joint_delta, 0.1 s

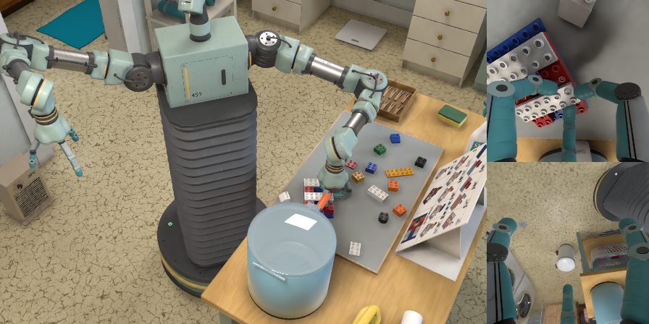R joints 7 114 8 109 -102 118 71, 321 -478 339, 0 0 -100, 0 100 0, 142, tips 0 -82 147, 71 41 147, -71 41 147. L joints 72 57 -85 108 -133 102 93, 454 312 42, -1 0 -100, 28 96 0, 28, tips 0 17 131, 22 -11 132, -23 -11 132. Torso joints 405. Base. Camera 1474 -262 1426, -66 18 -73, 28 96 -1

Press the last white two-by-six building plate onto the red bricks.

R499500501500500500500500 L494498499497497495502485t500499499i494502497m506501498 B500500500
